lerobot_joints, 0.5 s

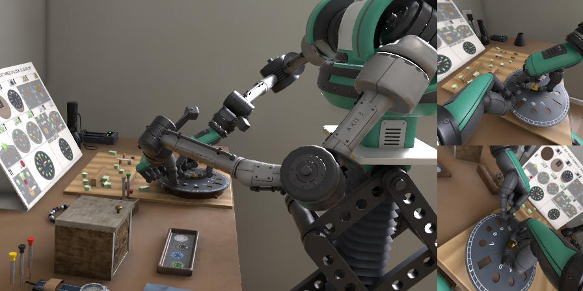R joints 39 57 -73 127 15 -63 64, 383 -117 811, 1 1 -100, 97 24 1, 9, tips 20 30 107, 18 63 108, 7 45 63, -10 43 56, -22 42 51. L joints 32 16 -40 83 71 -67 -11, 431 -54 827, -45 -37 -81, -62 78 0, 0, tips 16 -43 123, 17 -51 125, 6 -45 63, -11 -43 56, -22 -42 51. Torso joints 292. Base. Camera 386 1011 1206, -5 -97 -26, -99 3 10
{"right_j1.pos": 39.3, "right_j2.pos": 56.7, "right_j3.pos": -73.4, "right_j4.pos": 126.6, "right_j5.pos": 15.2, "right_j6.pos": -62.7, "right_j7.pos": 64.5, "right_grip.pos": 9, "right_thumb_x.pos": 20.1, "right_thumb_y.pos": 30.0, "right_thumb_z.pos": 106.8, "right_index_x.pos": 18.1, "right_index_y.pos": 63.2, "right_index_z.pos": 108.2, "right_middle_x.pos": 6.7, "right_middle_y.pos": 44.9, "right_middle_z.pos": 62.5, "right_ring_x.pos": -10.2, "right_ring_y.pos": 42.6, "right_ring_z.pos": 55.9, "right_little_x.pos": -22.0, "right_little_y.pos": 42.0, "right_little_z.pos": 50.6, "left_j1.pos": 32.3, "left_j2.pos": 15.9, "left_j3.pos": -39.6, "left_j4.pos": 82.6, "left_j5.pos": 70.9, "left_j6.pos": -67.3, "left_j7.pos": -10.7, "left_grip.pos": 0, "left_thumb_x.pos": 15.8, "left_thumb_y.pos": -43.4, "left_thumb_z.pos": 122.9, "left_index_x.pos": 16.8, "left_index_y.pos": -50.9, "left_index_z.pos": 125.4, "left_middle_x.pos": 6.3, "left_middle_y.pos": -44.6, "left_middle_z.pos": 62.7, "left_ring_x.pos": -10.5, "left_ring_y.pos": -43.1, "left_ring_z.pos": 56.0, "left_little_x.pos": -21.8, "left_little_y.pos": -42.1, "left_little_z.pos": 50.7, "t1.pos": 291.8, "forward.pos": 0.0, "left.pos": 0.0, "turn_left.pos": 0.0}

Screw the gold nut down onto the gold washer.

{"right_j1.pos": 37.6, "right_j2.pos": 52.7, "right_j3.pos": -72.5, "right_j4.pos": 126.6, "right_j5.pos": 10.5, "right_j6.pos": -73.9, "right_j7.pos": 75.8, "right_grip.pos": 0, "right_thumb_x.pos": 20.3, "right_thumb_y.pos": 39.7, "right_thumb_z.pos": 102.5, "right_index_x.pos": 19.9, "right_index_y.pos": 52.1, "right_index_z.pos": 102.3, "right_middle_x.pos": 6.8, "right_middle_y.pos": 45.0, "right_middle_z.pos": 62.5, "right_ring_x.pos": -10.5, "right_ring_y.pos": 42.1, "right_ring_z.pos": 55.8, "right_little_x.pos": -21.6, "right_little_y.pos": 42.0, "right_little_z.pos": 50.5, "left_j1.pos": 32.3, "left_j2.pos": 15.8, "left_j3.pos": -39.8, "left_j4.pos": 82.2, "left_j5.pos": 70.6, "left_j6.pos": -67.1, "left_j7.pos": -11.0, "left_grip.pos": 0, "left_thumb_x.pos": 19.8, "left_thumb_y.pos": -77.4, "left_thumb_z.pos": 103.9, "left_index_x.pos": 24.7, "left_index_y.pos": -14.9, "left_index_z.pos": 103.3, "left_middle_x.pos": 6.3, "left_middle_y.pos": -44.7, "left_middle_z.pos": 62.7, "left_ring_x.pos": -10.8, "left_ring_y.pos": -43.4, "left_ring_z.pos": 55.8, "left_little_x.pos": -21.3, "left_little_y.pos": -42.1, "left_little_z.pos": 50.5, "t1.pos": 291.0, "forward.pos": 0.0, "left.pos": 0.0, "turn_left.pos": 0.0}
